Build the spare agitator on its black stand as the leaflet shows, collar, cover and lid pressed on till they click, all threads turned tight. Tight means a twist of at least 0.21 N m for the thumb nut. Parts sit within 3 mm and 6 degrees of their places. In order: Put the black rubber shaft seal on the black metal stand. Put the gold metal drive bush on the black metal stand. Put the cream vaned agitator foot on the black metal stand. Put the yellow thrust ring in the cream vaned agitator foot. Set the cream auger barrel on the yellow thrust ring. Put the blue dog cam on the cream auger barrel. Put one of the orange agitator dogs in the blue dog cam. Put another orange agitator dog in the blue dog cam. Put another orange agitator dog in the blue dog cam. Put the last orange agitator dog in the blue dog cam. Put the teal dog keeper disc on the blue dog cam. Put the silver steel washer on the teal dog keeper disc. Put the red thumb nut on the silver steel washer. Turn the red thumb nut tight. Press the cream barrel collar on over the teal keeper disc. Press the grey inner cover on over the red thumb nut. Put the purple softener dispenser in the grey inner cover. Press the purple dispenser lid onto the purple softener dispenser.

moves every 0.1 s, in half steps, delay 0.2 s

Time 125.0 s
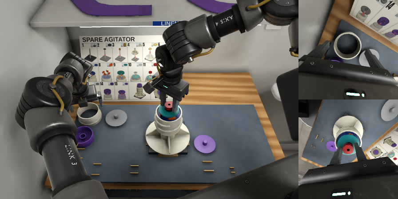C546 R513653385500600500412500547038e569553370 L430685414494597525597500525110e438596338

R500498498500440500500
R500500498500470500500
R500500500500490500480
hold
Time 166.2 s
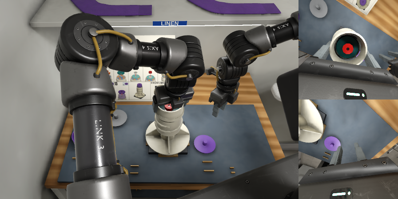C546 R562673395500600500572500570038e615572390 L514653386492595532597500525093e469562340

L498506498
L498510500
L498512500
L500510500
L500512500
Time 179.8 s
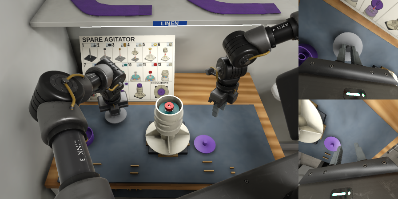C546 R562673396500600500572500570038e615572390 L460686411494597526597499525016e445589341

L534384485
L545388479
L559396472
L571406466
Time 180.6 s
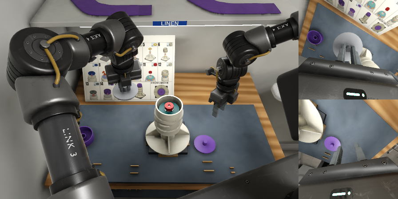C546 R562673395500600500572500570038e615572390 L479644401494596526597499525016e451561334

L609474449
L607490449
L593510456
L573526464
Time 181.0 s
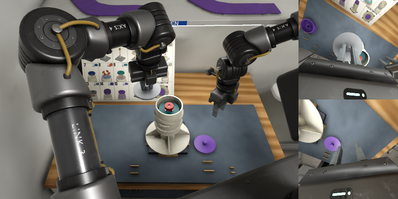C546 R562673395500600500572500570038e615572390 L500637392494596526597499525016e462555334

L545536479
L522534490
L507524497500500500500
hold
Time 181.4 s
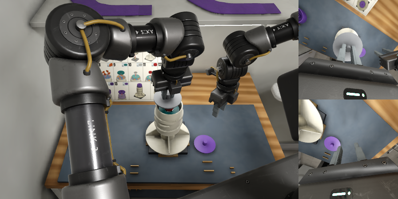C546 R562673395500600500572500570038e615572390 L513641386494597525597500525016e467556337

hold
hold
hold
hold
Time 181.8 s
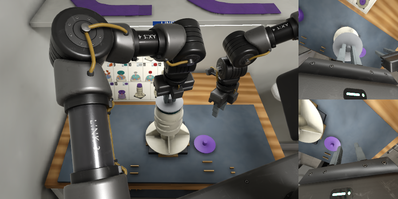C546 R562673395500600500572500570038e615572390 L513644385494597525597500525016e468558338

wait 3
L500504500
L500508500
L500510500
L500510500
L500514498
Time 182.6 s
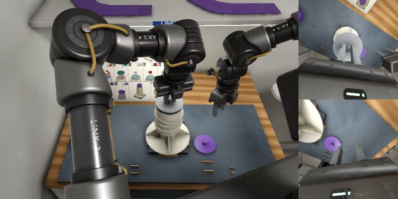C546 R562673395500600500572500570038e615572390 L513645385494597525597500525016e468559338

L500516498
L500518500
L498520500
L498528500
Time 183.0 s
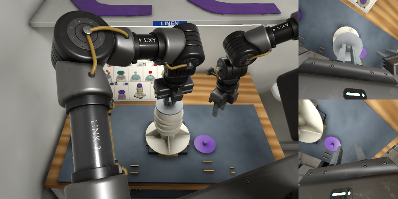C546 R562673395500600500572500570038e615572390 L514647385494596526597499525016e468560339

L498534500
L500534500
L500532500
L500522500
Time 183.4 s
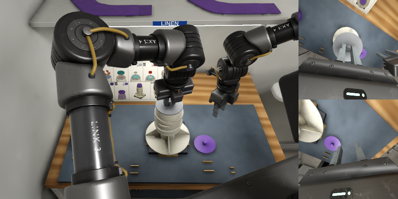C546 R562673395500600500572500570038e615572390 L513648385493596527597500525016e468561340

L498510502
L498500500
L500490500
L500490498
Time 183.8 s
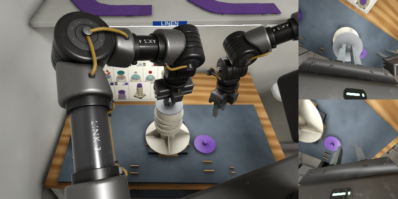C546 R562673395500600500572500570038e615572390 L513648385494596526597499525016e468561339

hold
L500496498
hold
hold
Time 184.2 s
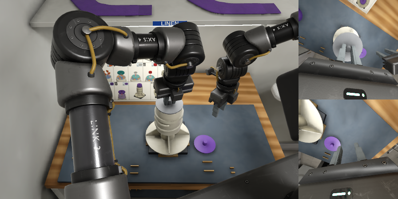C546 R562673395500600500572500570038e615572390 L513647385494596526597500525016e468560339

L500502498
L500506498
hold
L498502500498500500512
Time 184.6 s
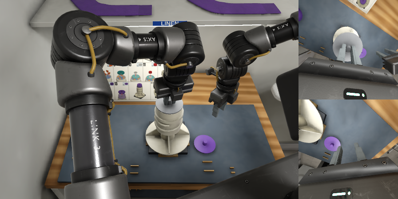C546 R562673395500600500572500570038e615572390 L513647385494596526597500525016e468560339

hold
hold
L500500498
hold
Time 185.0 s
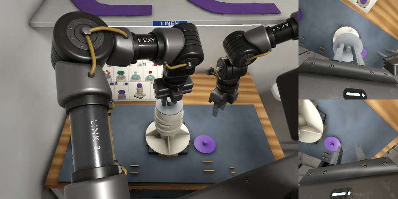C546 R562673395500600500572500570038e615572390 L513648385494597525597500525028e468561339

hold
L501480496e504480491
L495460493500500500503
L467452491
L434464492498500500511
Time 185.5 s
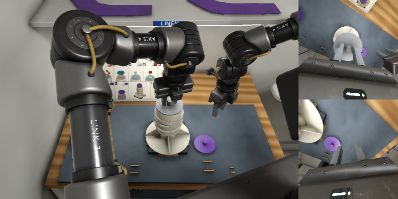C546 R562673396500600500572500570038e615572390 L513644385494597525597500525028e468557338

L401490495494500499500
L386516499492500498510
L384534500490500498500
L385540502490500498511
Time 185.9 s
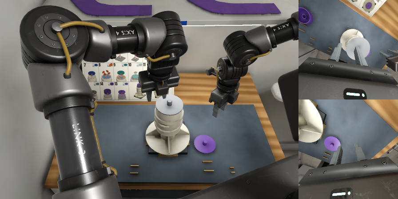C546 R562673395500600500572500570038e615572390 L496641384495597522597500525049e454556332

L389542501490500498500e431530479
L389548501490500498511e437532479
L393550502490500498500e446534483
L393554502490500498510e452540486
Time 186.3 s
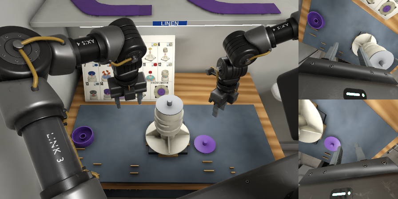C546 R562673395500600500572500570038e615572390 L474649384496599515597500525071e439563328

L395556503490500498500e459540489
L397560503488500498510e467542493
L399564503490500498500
L403568502490500498507
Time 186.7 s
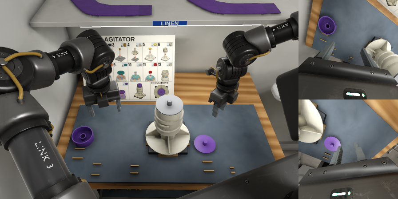C546 R562673395500600500572500570038e615572390 L455659385498600509597500525088e432569326

L410576501492500498500
L420580502494500499503e484568509
L438580501496500499500e488570510
L457574501496498499500
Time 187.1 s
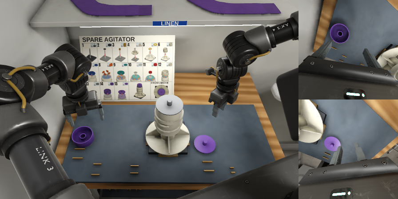C546 R562673395500600500572500570038e615572390 L436674385500600502597499524101e428579327

L475560501
L490544500500500502500
L498524502
hold
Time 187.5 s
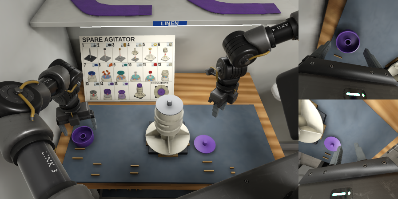C546 R562673395500600500572500570038e615572390 L428687385501600499597499525101e427591329

L500500500
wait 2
L500518500
L500534500
L502544498
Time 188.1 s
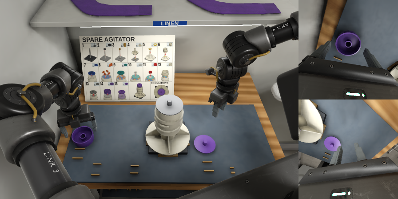C546 R562673395500600500572500570038e615572390 L428690385500600500597500525101e427593329

L502534500502500500500
L500522500
hold
hold
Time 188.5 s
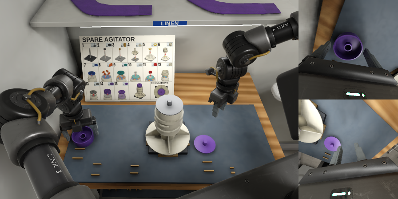C546 R562673395500600500572500570038e615572390 L428697385500600500597500525101e427598330

L500498500500500500471
hold
hold
hold
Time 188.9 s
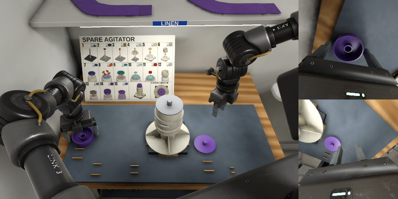C546 R562673395500600500572500570038e615572390 L428697386500600500597500525092e427599330

hold
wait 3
L500480498
L504460499
L518432500
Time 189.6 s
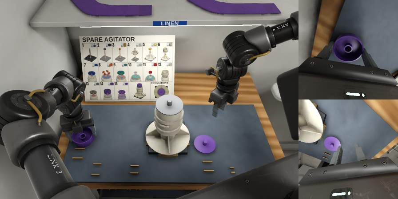C546 R562673395500600500572500570038e615572390 L428697385500600500597500525083e427599330

L537416500
L555410499
L572412499
L582418499
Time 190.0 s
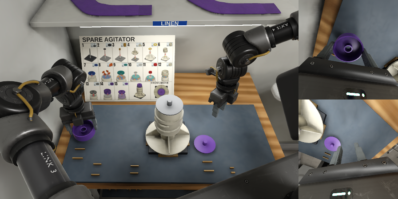C546 R562673395500600500572500570038e615572390 L433684385500600501597500525083e426591329

L586420500
L588422498
L588424498e543438509
L592426499e551438511
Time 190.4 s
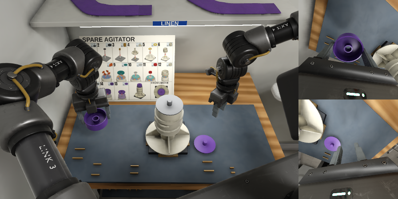C546 R562673395500600500572500570038e615572390 L449667385500600501597500525083e430580329

L594428499e557436510
L595432497e560440508
L594434499e561444509
L596436500e565452510
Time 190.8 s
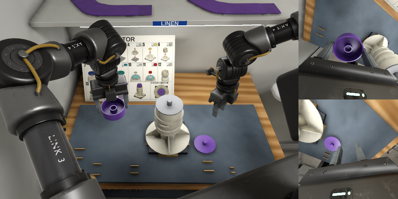C546 R562673395500600500572500570038e615572390 L469651385500600501597500525083e443565331

L596438500e573448505
L598442498e577452504
L603444497e576460506
L607454498e578476510
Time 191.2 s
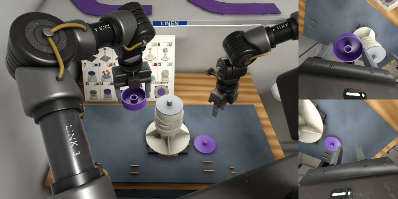C546 R562673395500600500572500570038e615572390 L486640385500600500597500525083e453557333

L602470499e575486512
L586500500
L563524501
L537536500
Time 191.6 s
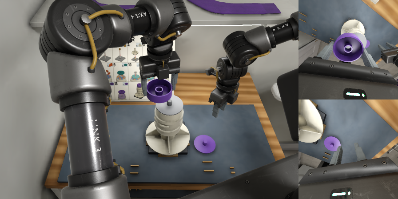C546 R562673395500600500572500570038e615572390 L509633384499600500597500525083e471551335

L515534499
L502520498
L498510500
hold
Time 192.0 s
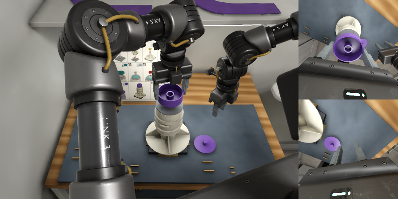C546 R562673396500600500572500570038e615572390 L514639384500600500597500525083e474555337

hold
L500498500
hold
hold
hold
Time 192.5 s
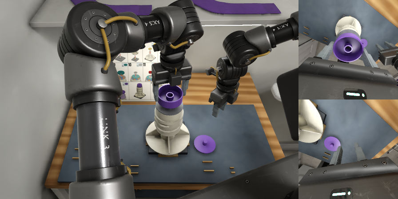C546 R562673395500600500572500570038e615572390 L514639385500600500597500525083e474556338

L500504500
L500508500
L500512500
L500510500
L500512498
L500514498
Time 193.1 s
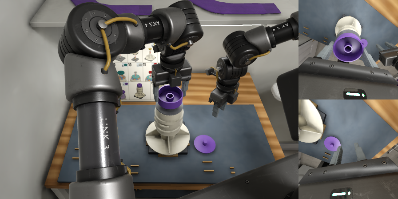C546 R562673395500600500572500570038e615572390 L514641385500600500597500525083e473557338

L498520500
L498524500
hold
L500506500
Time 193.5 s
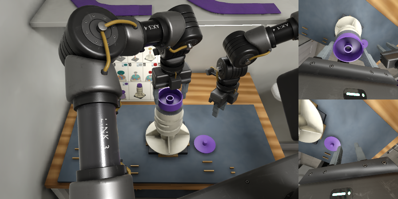C546 R562673395500600500572500570038e615572390 L514643384500600500597500525083e473558339

hold
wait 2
L500500500500500500511
hold
hold
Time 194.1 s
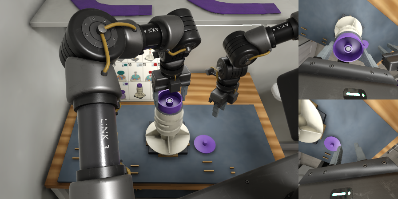C546 R562673395500600500572500570038e615572390 L514646385500600500597500525083e473559340

hold
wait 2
L500480498
R498498498 L498458498
R494492489 L493430492
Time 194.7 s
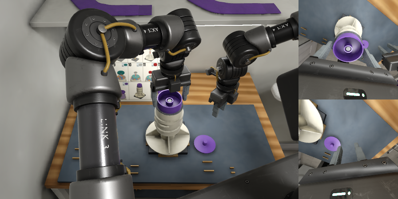C546 R562673395500600500572500570038e615572390 L514645384500600500597500525094e473559340

R485488474 L484420478e492438461
R471502453 L463436453e462436449
R458522436 L441470428e427454448
R453546431 L427508417
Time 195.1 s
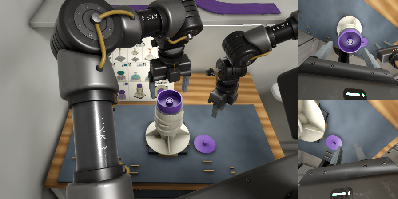C546 R560672393500600500572500570038e614571390 L512632382500600501597500525094e472552335

R454556437 L425532419
R468564450 L432552422498500500500
R480562467 L438560424
R491552484 L444568427
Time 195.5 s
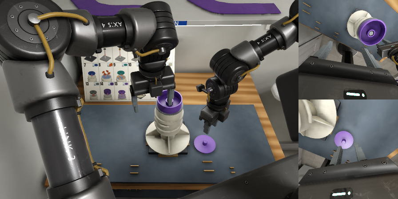C546 R551683378500600500572500570038e600579392 L496636364500600501597500525094e451548325

R497538493 L448570434
R498520498 L457570450
L471564465
L484552478
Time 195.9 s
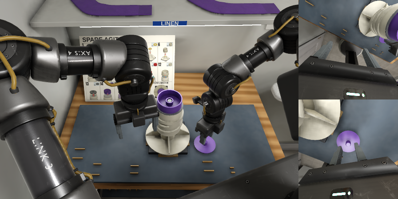C546 R550691376500600500572500570038e597586393 L486649351500600501597500525094e437556322

L492540488
R502500500
L500508498
L500500500
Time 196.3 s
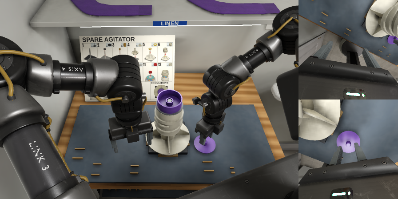C546 R550691376500600500572500570038e597586393 L483658349500600500597500525094e434561323

hold
hold
R500516500
R500530498
R500538498500498500500e487524501
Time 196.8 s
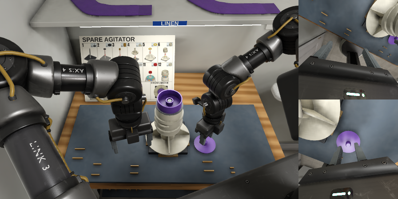C546 R550691376500600500572500570038e597586393 L483658348500600500597500525094e434562324

R500530500e493518503
R500518500
hold
hold
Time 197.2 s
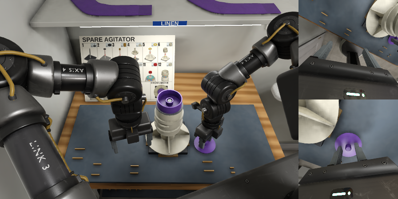C546 R550698376500600500571500570038e595590394 L483658349500600500597500525094e434562324

R500500500500500500470
hold
hold
hold
